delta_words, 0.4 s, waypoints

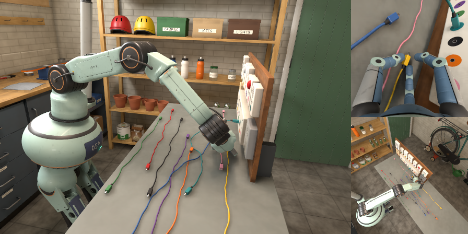R 228 456 851, 39 61 69, 91 -39 -17, 25, tips 0 -20 147, 18 11 147, -18 10 147. Base. Camera 477, 1 36 93, 100 -3 0

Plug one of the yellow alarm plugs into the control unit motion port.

R down 3 tipaway 0 close 10t500505500i495497500m505497500 B500500500
